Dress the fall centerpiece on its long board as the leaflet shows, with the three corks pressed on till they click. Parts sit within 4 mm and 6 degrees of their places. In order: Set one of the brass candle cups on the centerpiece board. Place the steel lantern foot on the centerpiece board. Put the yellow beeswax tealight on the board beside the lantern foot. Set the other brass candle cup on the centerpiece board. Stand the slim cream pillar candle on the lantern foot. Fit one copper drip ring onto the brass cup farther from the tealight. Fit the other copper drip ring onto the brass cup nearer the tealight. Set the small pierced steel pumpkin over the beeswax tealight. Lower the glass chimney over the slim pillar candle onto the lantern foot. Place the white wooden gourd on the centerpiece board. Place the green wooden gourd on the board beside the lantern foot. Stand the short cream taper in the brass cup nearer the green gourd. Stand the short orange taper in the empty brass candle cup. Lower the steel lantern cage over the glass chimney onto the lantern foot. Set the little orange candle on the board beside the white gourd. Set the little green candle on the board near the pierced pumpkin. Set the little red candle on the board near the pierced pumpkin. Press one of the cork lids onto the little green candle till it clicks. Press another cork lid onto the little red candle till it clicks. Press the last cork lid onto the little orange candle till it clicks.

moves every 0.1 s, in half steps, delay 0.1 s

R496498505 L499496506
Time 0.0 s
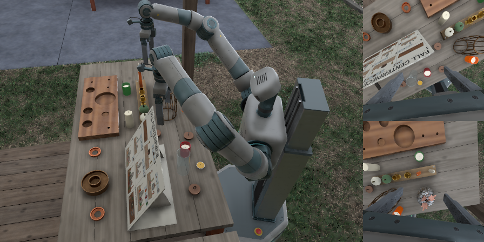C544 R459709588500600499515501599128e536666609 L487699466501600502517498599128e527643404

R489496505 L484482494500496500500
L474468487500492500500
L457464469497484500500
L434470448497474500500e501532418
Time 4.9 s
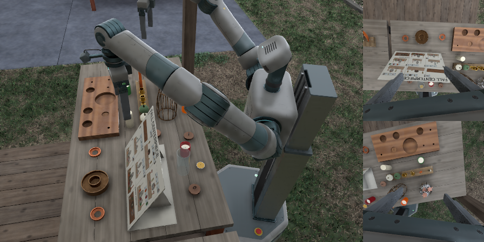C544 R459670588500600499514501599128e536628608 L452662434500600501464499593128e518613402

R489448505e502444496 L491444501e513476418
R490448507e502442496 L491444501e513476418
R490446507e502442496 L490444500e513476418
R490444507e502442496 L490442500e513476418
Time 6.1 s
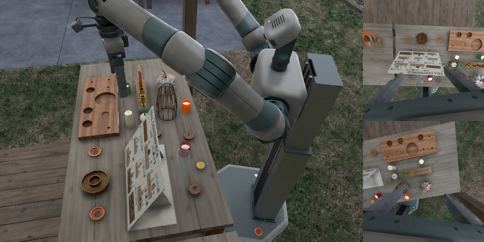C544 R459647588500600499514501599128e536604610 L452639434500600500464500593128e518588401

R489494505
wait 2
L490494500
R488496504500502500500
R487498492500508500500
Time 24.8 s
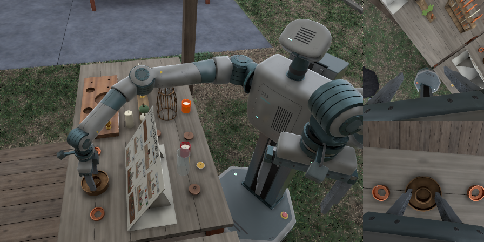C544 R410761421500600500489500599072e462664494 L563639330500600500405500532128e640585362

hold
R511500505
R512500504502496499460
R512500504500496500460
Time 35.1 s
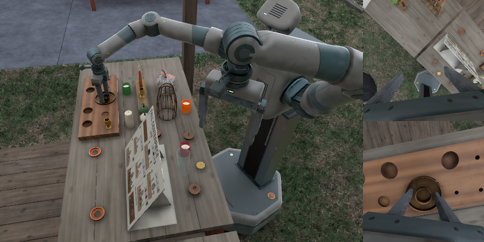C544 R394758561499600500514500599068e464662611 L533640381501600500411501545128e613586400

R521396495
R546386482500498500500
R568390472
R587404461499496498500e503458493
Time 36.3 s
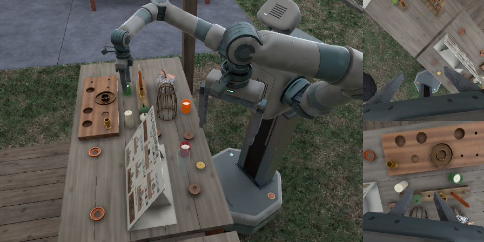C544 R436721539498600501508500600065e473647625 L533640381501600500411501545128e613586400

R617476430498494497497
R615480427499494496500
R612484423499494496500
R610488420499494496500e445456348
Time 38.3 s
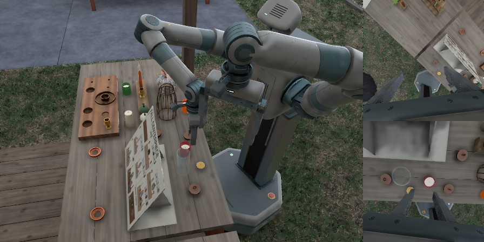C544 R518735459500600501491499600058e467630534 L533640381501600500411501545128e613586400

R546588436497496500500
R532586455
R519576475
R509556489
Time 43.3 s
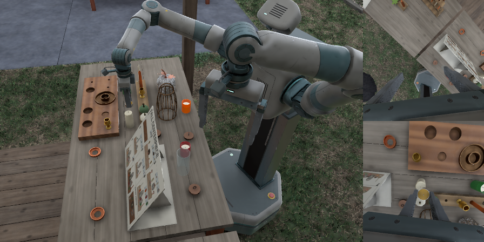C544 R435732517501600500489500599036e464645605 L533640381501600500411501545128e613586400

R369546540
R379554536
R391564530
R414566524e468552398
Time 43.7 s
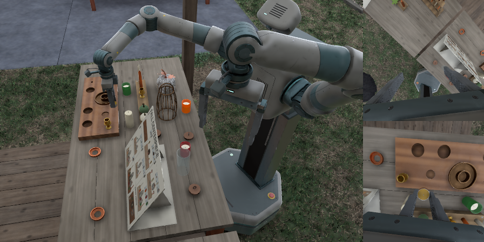C544 R414740525502600500489500599036e461651601 L533640381501600500411501545128e613586400

R441566517e471548403
R465552510e475542412
R483538504e481540428
R492518503e482532432
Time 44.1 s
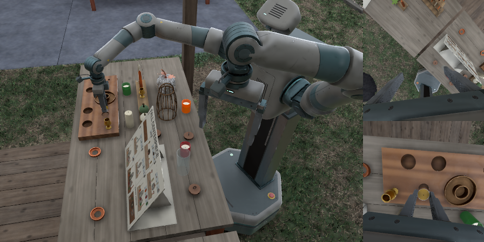C544 R402752528501600500489500599036e459657595 L533640381501600500411501545128e613586400

R497508502
hold
hold
hold
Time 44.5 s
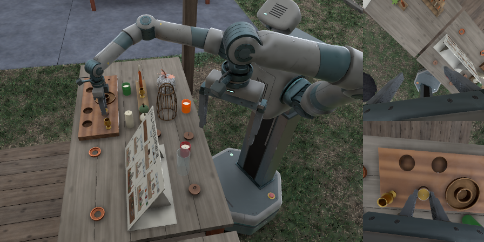C544 R401755528500600500489500599036e458658594 L533640381501600500411501545128e613586400

hold
R499498506
R501500504
R501506504
R499510506
R499518506
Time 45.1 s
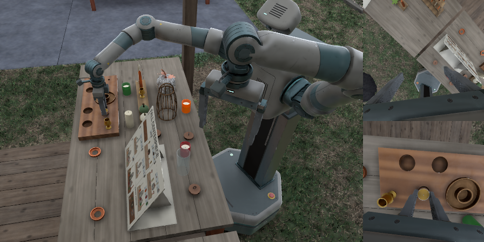C544 R401755528500600500489500599036e458659594 L533640381501600500411501545128e613586400

R499524506
R499520506
hold
hold
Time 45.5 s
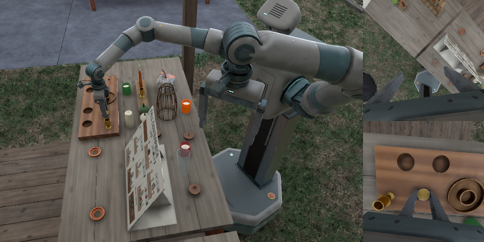C544 R401759528500600500489500599036e458661594 L533640381501600500411501545128e613586400

hold
R499498506500500500518
hold
hold
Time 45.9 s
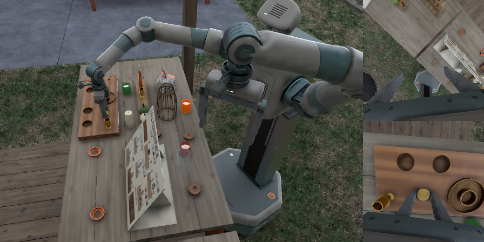C544 R401760528500600500489500599054e458661594 L533640381501600500411501545128e613586400

hold
R498482504
R498460504
R505432511
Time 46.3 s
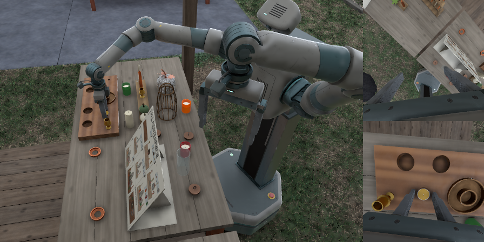C544 R401759528500600500489500599054e458661594 L533640381501600500411501545128e613586400

R519410523
R540404540
R559410556e513468530
R576428569e519476545
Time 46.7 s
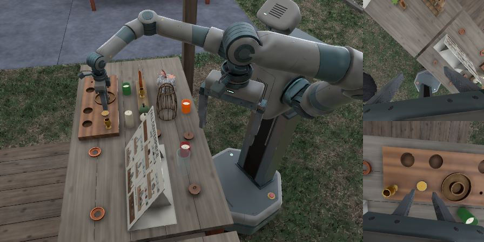C544 R406745531499600500489500599054e460655600 L533640381501600500411501545128e613586400

R585444579e522482548
R593460584500500497497
R594470585
R597482589500502497497
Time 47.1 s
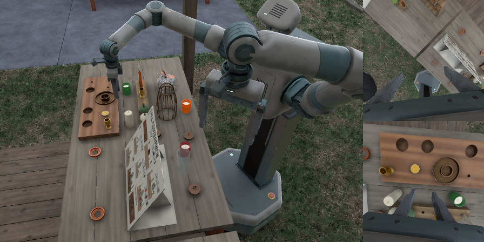C544 R421736543499600500489500599051e469651618 L533640381501600500411501545128e613586400

R597492589
R594502585
R589510582
R576518569
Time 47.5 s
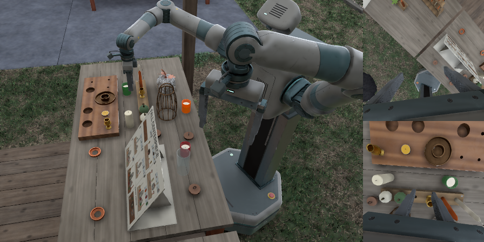C544 R437735557499600500489500599050e480657636 L533640381501600500411501545128e613586400

R558526555
R536526538
R517522525
R505512514
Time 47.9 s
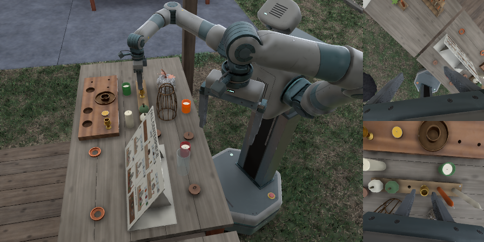C544 R447740565500600500489500599050e489663647 L533640381501600500411501545128e613586400

hold
hold
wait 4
R493496505
hold
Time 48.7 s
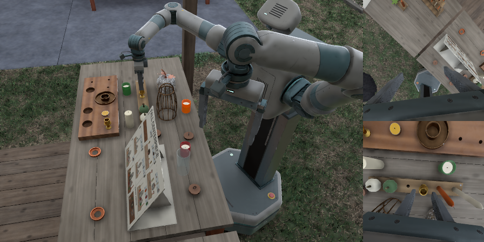C544 R448741566500600500489500599050e490664648 L533640381501600500411501545128e613586400

hold
hold
R496520508
R496542508e450484450
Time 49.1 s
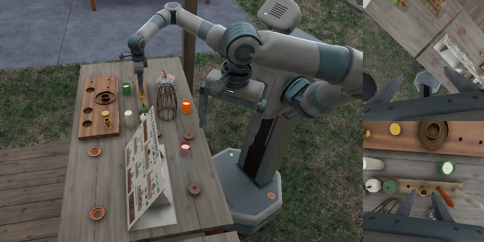C544 R447742566500600500489500599050e490664647 L533640381501600500411501545128e613586400

R496550508
R496538505
R496522505
R497510507
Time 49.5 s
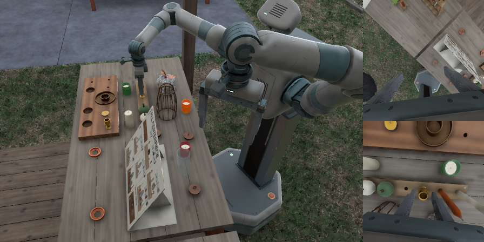C544 R447750566500600500489500599050e489664647 L533640381501600500411501545128e613586400

hold
hold
hold
R496494505500500500460
R496494505500500500460
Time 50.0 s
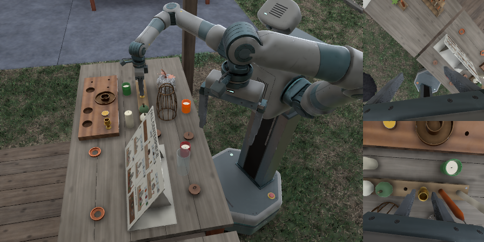C544 R447751566500600500489500599050e489665647 L533640381501600500411501545128e613586400

R496494505500500500460
R495496506500500500490
R495482506500500500490
R496458505501500502490
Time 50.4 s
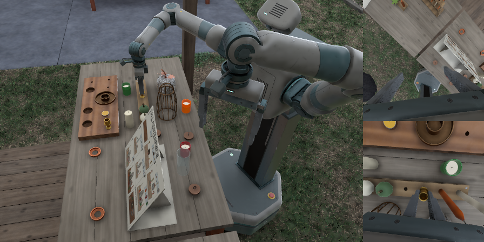C544 R447751566500600500489500599026e489665647 L533640381501600500411501545128e613586400

R485432506501502502500
R463414506500506500500
R431416509500512500500
R399436512502518499500
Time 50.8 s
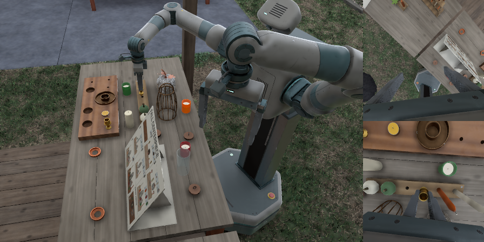C544 R446742566500600499490500600026e490664647 L533640381501600500411501545128e613586400

R378458517503522500500
R368474524501526502500
R367482537501528502500
R371488554501528502500
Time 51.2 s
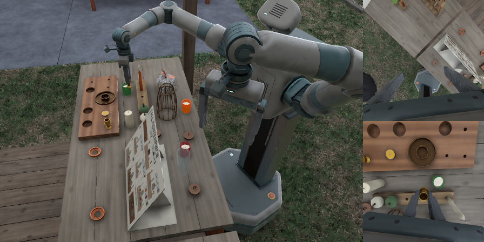C544 R427734568501600500502500600026e483659640 L533640381501600500411501545128e613586400

R381494571502528503500
R392500586502528503500
R405506601502528503500e463498448
R417512615502528503500e470502457
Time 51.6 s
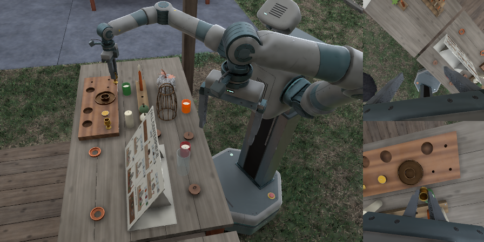C544 R407733578501600499518500598026e477657633 L533640381501600500411501545128e613586400

R432520619502526503500e476506466
R444526618501524502500
R456532604501520502500
R465534583501514502500
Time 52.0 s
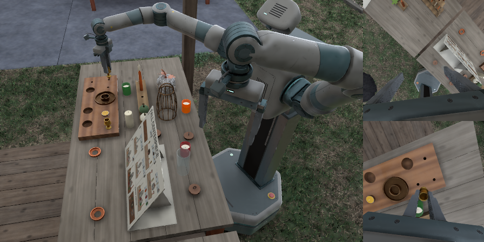C544 R395736596500600499533501594026e475658630 L533640381501600500411501545128e613586400

R477534558503508500500
R486526532503504500500
R492516516
hold
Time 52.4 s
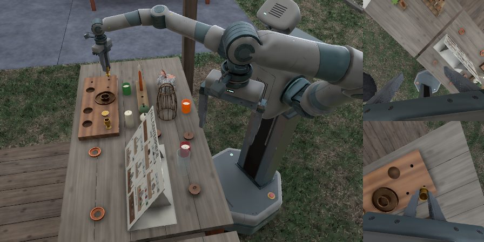C544 R391742606500600499539501592026e474661628 L533640381501600500411501545128e613586400

hold
hold
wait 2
R496500505
hold
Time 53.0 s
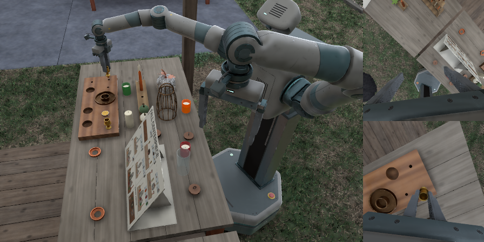C544 R391743607500600500539500592026e473661628 L533640381501600500411501545128e613586400

hold
hold
R498510504
R498520504
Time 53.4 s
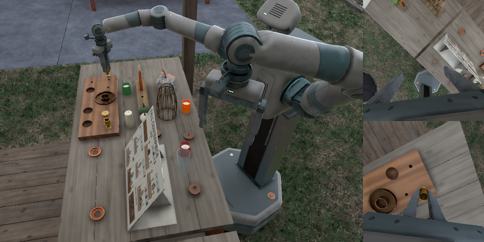C544 R391743607500600500539500592026e473661628 L533640381501600500411501545128e613586400

R498528504
R496530505
R495528503
R495526503
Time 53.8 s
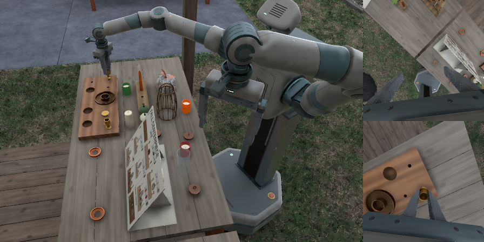C544 R391748607500600500539500592026e473663628 L533640381501600500411501545128e613586400

R498518504
R496508505
hold
hold
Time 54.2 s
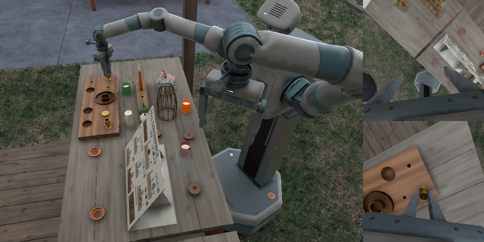C544 R391751607500600500539500592026e473664628 L533640381501600500411501545128e613586400

hold
R496502505500502500518
hold
hold
hold
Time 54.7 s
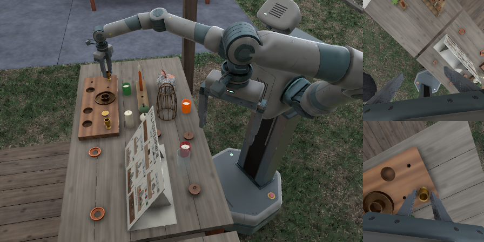C544 R391751607500600500540500592044e473664628 L533640381501600500411501545128e613586400

R496492505
R496472505
R497446502
R504418488500498500500
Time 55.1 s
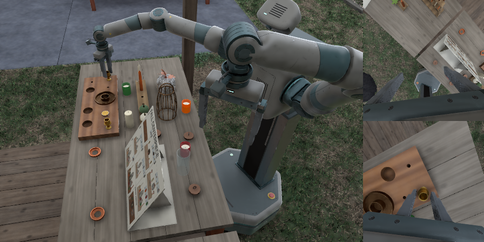C544 R391750607500600500540500592044e473664628 L533640381501600500411501545128e613586400

R514404468500496500500
R530416435500494500500e499468496
R543440408500492500500e496472491
R554462389502490499500
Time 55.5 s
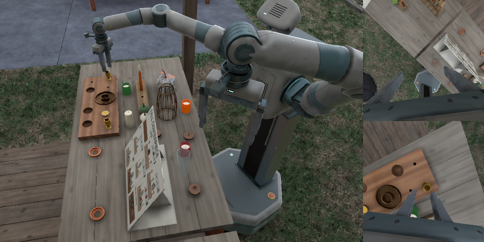C544 R394736601499600500539501592044e476659631 L533640381501600500411501545128e613586400

R556474382500490497505
R559482378499490498500
R559486378499490498510
R560490377499490498500e461480437
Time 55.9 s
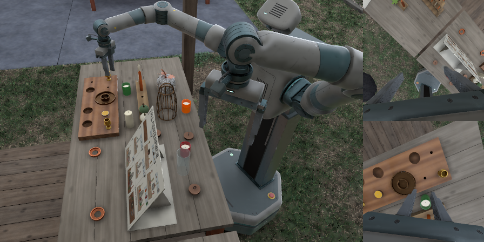C544 R403731581499600501533500594044e477656632 L533640381501600500411501545128e613586400

R560492377499490498514
R560494377499490498500
R560496377499490498504
R560498377499490498500
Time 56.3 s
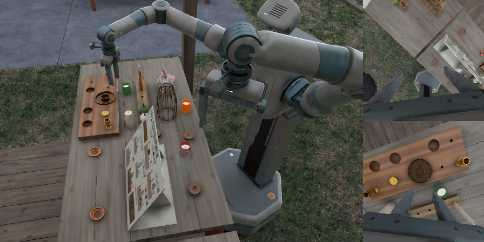C544 R413730559499600501528499596058e474654627 L533640381501600500411501545128e613586400

R559502378499490498500e441482385
R559504378497490500500e441484378
R558506381497490500500e441484368
R556510385497490500500e443492364
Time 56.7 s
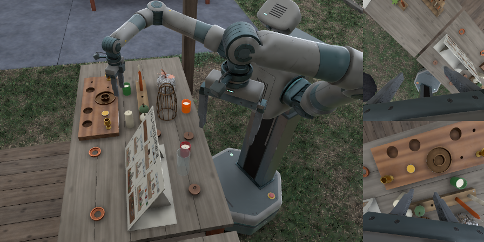C544 R424731538499600501522499598062e469650618 L533640381501600500411501545128e613586400

R551514396499492498500e446494357
R542518414499494498500
R531520437499496498500
R518518463
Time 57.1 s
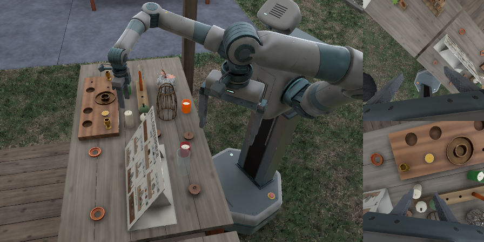C544 R433734518499600501517499599062e463648606 L533640381501600500411501545128e613586400

R508514484
R500506497
hold
hold
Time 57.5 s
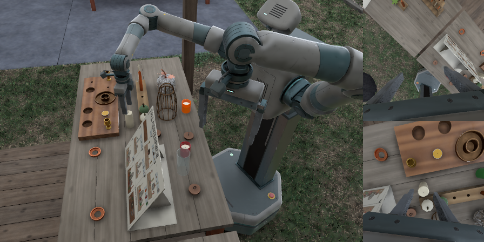C544 R436737513500600500516500599062e462649601 L533640381501600500411501545128e613586400

hold
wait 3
R499494508
hold
R497494507
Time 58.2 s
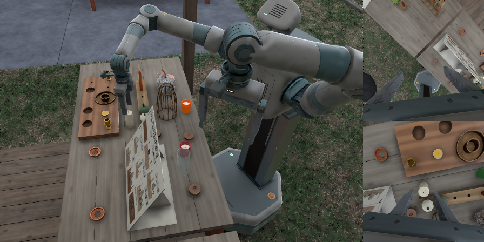C544 R436737513500600500516500599062e462649601 L533640381501600500411501545128e613586400

hold
hold
R499530506
R502560506
R503572508
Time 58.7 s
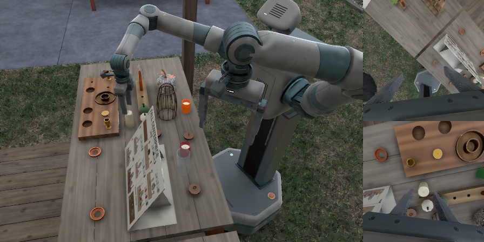C544 R436738513500600500516500599062e462649602 L533640381501600500411501545128e613586400

R499556506
R497534507
R496516505
hold
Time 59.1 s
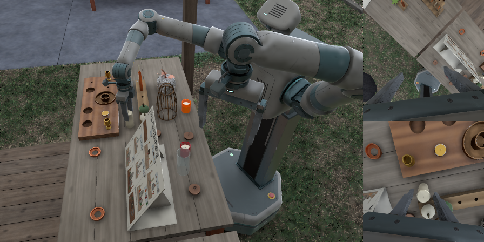C544 R436749513500600500516500599062e461654600 L533640381501600500411501545128e613586400

hold
hold
R497496507500500500460
R499496506500500500460
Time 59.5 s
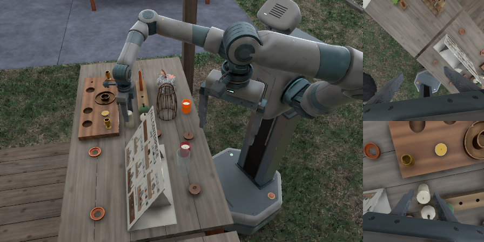C544 R436750513500600500516500599062e461655600 L533640381501600500411501545128e613586400

R499496506500500500460
R499496506500500500490
R497484507500500500490
R496462508500500500490e483494434
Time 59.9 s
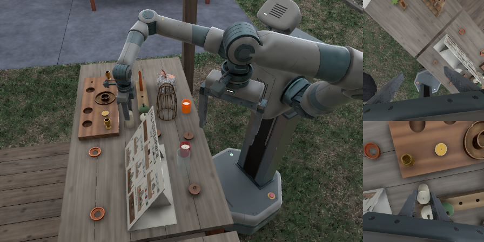C544 R436750513500600500516500599039e461655600 L533640381501600500411501545128e613586400

R484434519e488482448
R467416540e491478460
R448412561
R433422579
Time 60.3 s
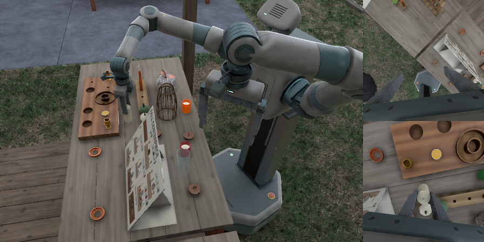C544 R433740516500600500516500599039e462651603 L533640381501600500411501545128e613586400

R424438590
R417452595
R417466597e489502474
R415476599
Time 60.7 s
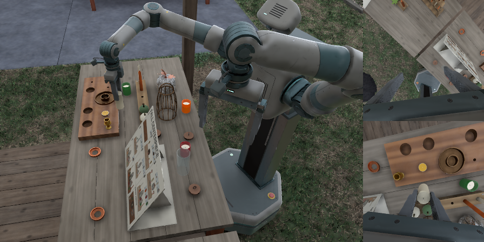C544 R421730531500600499516501599039e465650611 L533640381501600500411501545128e613586400

R414484600501498502500
R412494601
R415504599
R421512592
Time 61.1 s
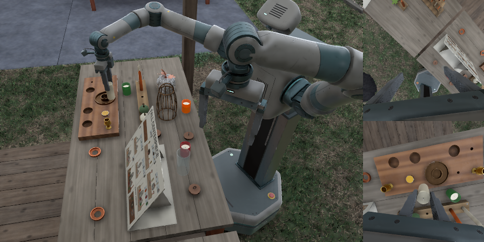C544 R407728547500600499515501599039e467651615 L533640381501600500411501545128e613586400

R430518578
R446526562
R463526541
R480522524
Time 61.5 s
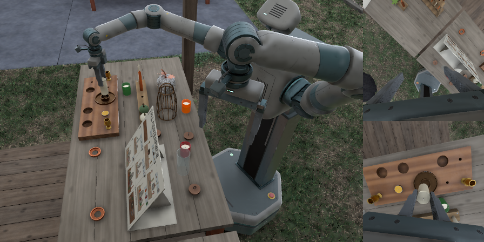C544 R396732559500600499515501599039e466654615 L533640381501600500411501545128e613586400

R491512511
hold
hold
hold
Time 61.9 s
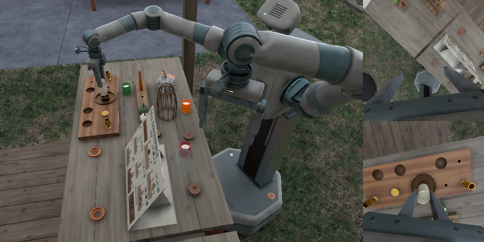C544 R394735561500600500515500599039e466655614 L533640381501600500411501545128e613586400

hold
hold
R498498504
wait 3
R498506504e481502455
R498516504
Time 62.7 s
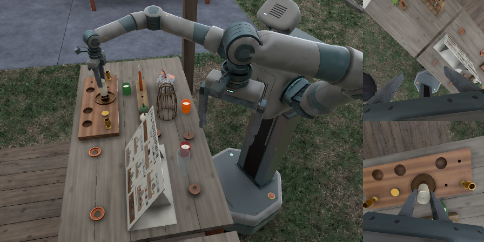C544 R394735561500600500515500599039e466655614 L533640381501600500411501545128e613586400

R498524504
R498530504
R499532506
R499532506
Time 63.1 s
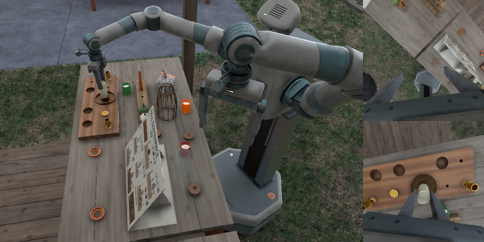C544 R394739561500600500515500599039e466656614 L533640381501600500411501545128e613586400

R499520506
R498510504
hold
hold
